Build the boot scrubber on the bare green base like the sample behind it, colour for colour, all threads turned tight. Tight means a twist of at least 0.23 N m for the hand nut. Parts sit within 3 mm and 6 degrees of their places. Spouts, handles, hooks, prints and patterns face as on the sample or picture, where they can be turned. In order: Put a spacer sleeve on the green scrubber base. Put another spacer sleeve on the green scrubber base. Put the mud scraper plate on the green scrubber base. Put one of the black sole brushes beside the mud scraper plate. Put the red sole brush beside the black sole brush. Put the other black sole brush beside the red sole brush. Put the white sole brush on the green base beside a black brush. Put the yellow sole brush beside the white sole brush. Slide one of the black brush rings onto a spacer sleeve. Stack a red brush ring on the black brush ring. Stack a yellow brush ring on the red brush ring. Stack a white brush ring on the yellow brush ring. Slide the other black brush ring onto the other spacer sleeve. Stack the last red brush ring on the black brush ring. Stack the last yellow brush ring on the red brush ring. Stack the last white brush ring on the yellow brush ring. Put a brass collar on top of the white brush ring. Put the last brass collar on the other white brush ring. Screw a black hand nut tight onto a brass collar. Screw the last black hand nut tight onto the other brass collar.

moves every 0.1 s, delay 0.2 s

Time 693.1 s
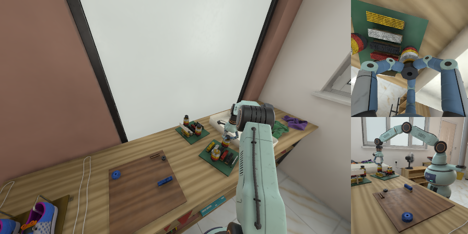C536 R600665410500600500588500548025t500480631i521505631m485514631e571568337

Rt500510494i479497489m514486489
Rt500502499i494499498m504496498
R500498500t500498500i501500500m499500500
Rt500497500i502502500m497501500
R499495500t500494500i504504500m494502500
R498486499500500500500t500492500i505507500m492501500
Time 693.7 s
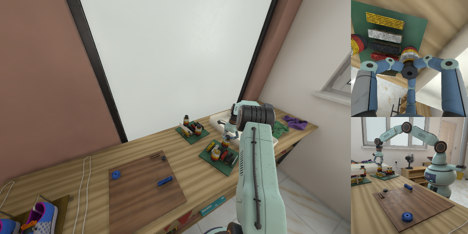C536 R600665410499600500588500547028t500478632i523505632m484515632e571568337

R491480498500497500500t500495501i503508501m491500501
R475480495500491500500i500506501m495499501
R460485491499486500500t500497502i498503500m499498500
R452493489499483500500t500501500i492498497m507495497
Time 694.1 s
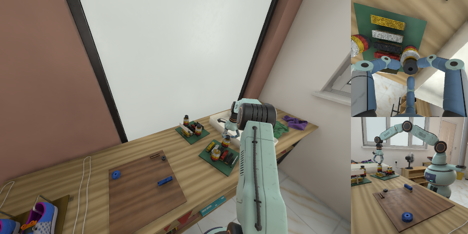C536 R598660410500600500588500548042t500471632i527511632m477516632e570564335

R449501490500481500500t500499501i499500500m500499500
R450507490500482500500t500505497i492496497m507496497
R449509489500482501500t500501500i503502502m497502502
R450510489500482501500t500501500
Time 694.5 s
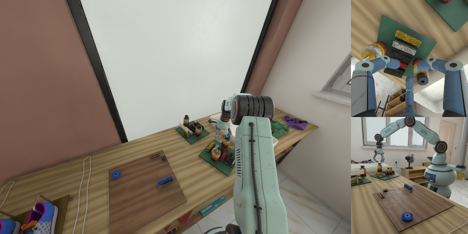C536 R579657406500600500573500568038t500470633i522513631m478513631e560555332

R449510489500481501500m496502502
R450510490500482500500
R449509490500482500500
R449510489500481501500
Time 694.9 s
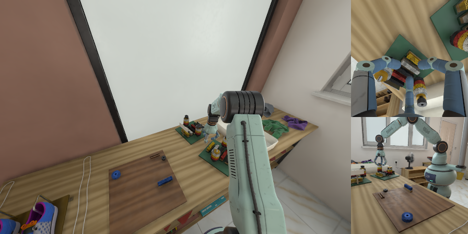C536 R557661401500600500552500586040t500472633i524514633m476514633e549551330

R450510489499481501500
R450510489499482500500
R449510490500482500500
R450510490500482501500
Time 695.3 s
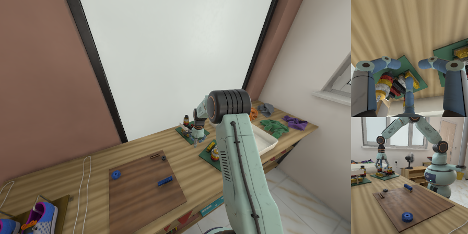C536 R535665397500600500526500597041t500472633i525514633m476514633e538550329

R451510489500482501500
R450510489500482501500
R449510490500482501500
R450511490500482500500
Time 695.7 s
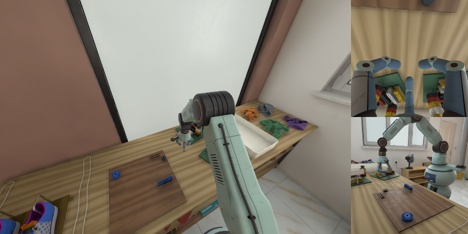C536 R513670392500600500498500600041t500472633i525514633m475514633e527551328

R451512490500482500500
R453511490500483501500
R460512491500485501500
R473513495500490501500
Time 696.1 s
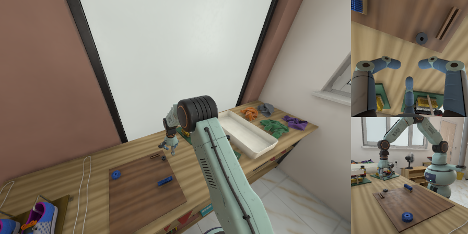C536 R490674388501600500471500596041t500472633i525514633m475514633e515555327

R487513497500495500500
R496507499
hold
R500500500500500501500
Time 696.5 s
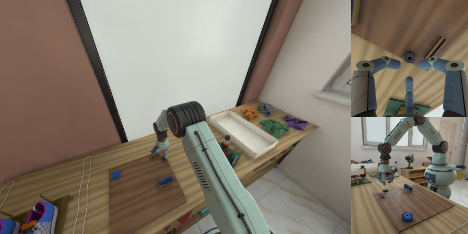C536 R478680385501600500456500590041t500472633i525514633m475514633e508560328

hold
hold
R501508500
R501517500
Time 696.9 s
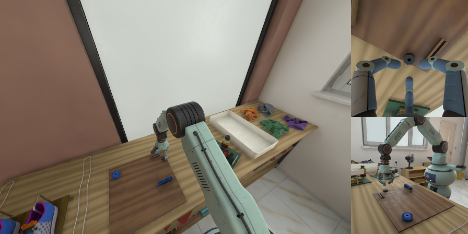C536 R478680385500600500456500590041t500472633i525514633m475514633e508561328

R500524501
R500525501t500501500i499499500m501500500
R500521500
R500516500t500507500i495497500m504498500
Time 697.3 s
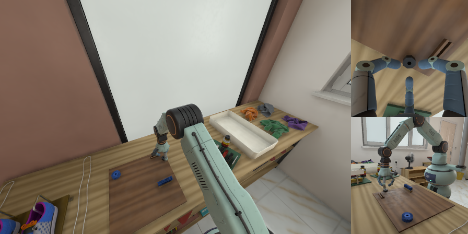C536 R478687385500600500456500590041t500472633i525514633m475514633e507565330

R500510500t500505500m504497500
R500504500t500504500i495497500m504497500
Rt500503500i495497500m504497500
Rt500499500i499500500m501500500
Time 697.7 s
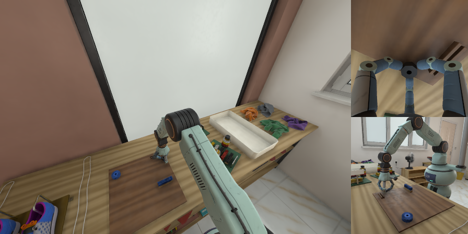C536 R478694385500600500456500590033t500477633i522512633m478513633e506570332

Rt500501498i496498497m504498497
Rt500504496i492496494m508496494
R501498500t500507496i489494493m511494493
R503489500500499500500
R508479500500497500500m510495495
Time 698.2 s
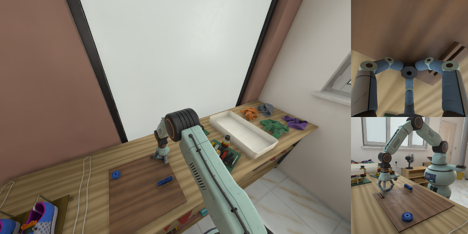C536 R478694385500600500456500590029t500477632i519511632m480511632e506570332

R523473499500493500500
R538472498500488500500
R547474498500485500500
R550477497500484500500
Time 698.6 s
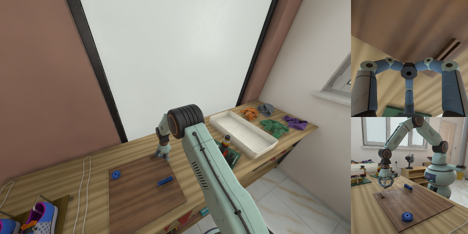C536 R483687385500600500451500587028t500478632i519510632m481511631e510563330

R552480497499483500500
R553481497499482499500
R554481498500482499500
R553482497500483500500
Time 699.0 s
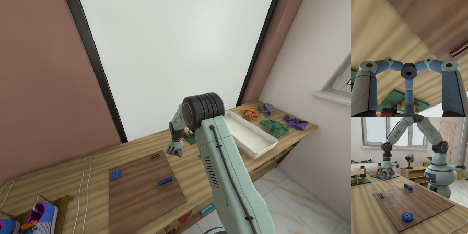C536 R504676384499600500432499573028t500478632i519510632m481510631e522551327

R551482497499484500500
R553482498499483499500
R552482497500483499500
R552482497500483500500
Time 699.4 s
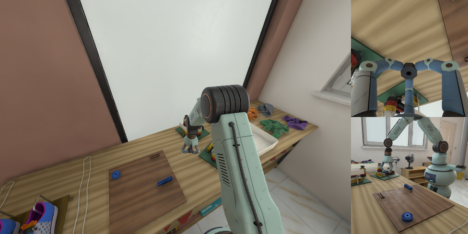C536 R528668382499600500415499553028t500478632i519510632m481510631e534543323

R553482497500482500500
R553483498500482499500
R552486498500483499500
R548491498500485500500
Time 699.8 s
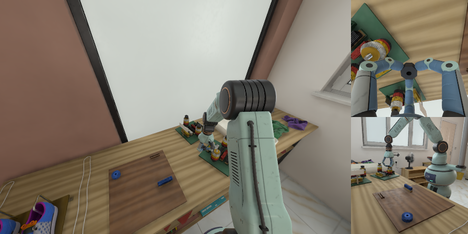C536 R551660381499600500404499529028t500478632i519510632m481510631e545538319

R531502498500490500500
R514511499499495499500
R503510500
hold
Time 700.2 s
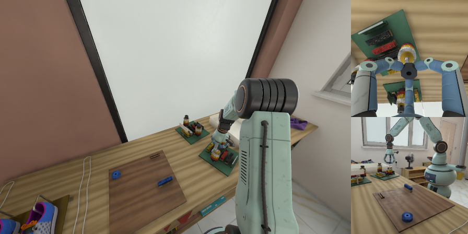C536 R570657380499600500400499508028t500478632i519510632m481510631e554538317

hold
hold
hold
R499502500
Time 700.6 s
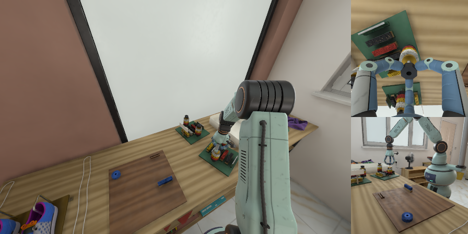C536 R571660380500600500400500507028t500478632i519510632m481510631e555539319

R499503500
R500504500
R500505500
R500507500
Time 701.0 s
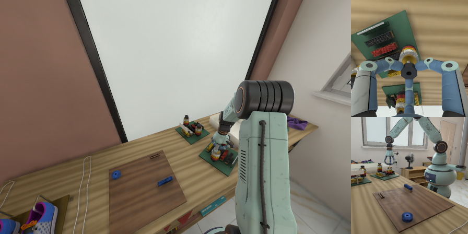C536 R571660380500600500400500507028t500478632i519510632m481510631e555539319

R500506500
R500504500
hold
Ri491494494m509494495
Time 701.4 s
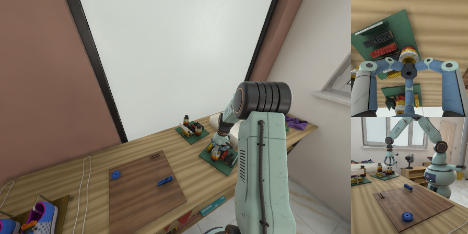C536 R571663380500600500400500507028t500478632i519510632m481510631e555540320

hold
R500500500501503500500t500508495i488493492m512493493
R500500500500521500500t500514491i481489485m519489486
R500501500500541500500t500517489i477487481m523487482
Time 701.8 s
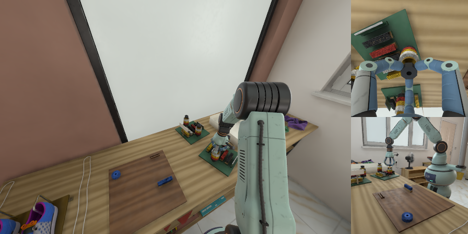C536 R571663380500600500400500507028t500477632i519510632m481510632e555541320

R500501500500551500500
R500502500500552500500m523486482
R500501500500553500500
R500501499500552500500
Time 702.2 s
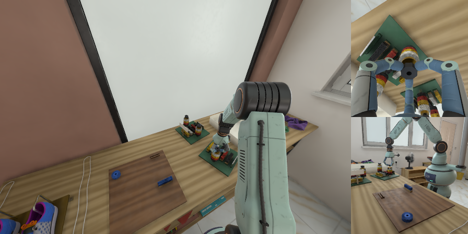C536 R571663380500600500416500554027t500478632i519510632m481510632e555541320

R500501499500553500500
R500501499500553500500
R500501499500551500500
R500501499499553500500
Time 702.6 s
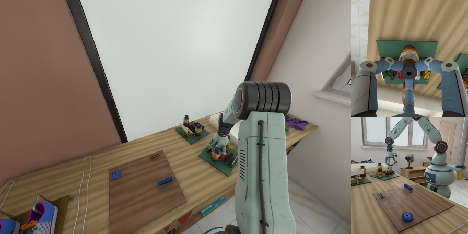C536 R571663380500600500480500598027t500478632i518510632m480510632e555541320

R500501499499553500500
R500501498500551499500
R500501498500552499500
R500501498500552500500
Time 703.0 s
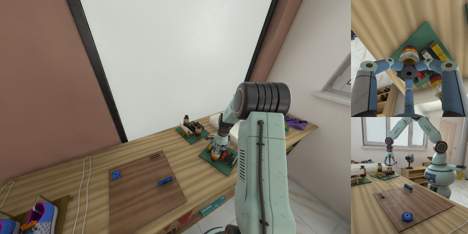C536 R571663380500600500554500584027t500478632i518510632m480510632e555541320

R500501498500552500500
R500501498499551499500
R499501498499551499500
R499501498500551499500
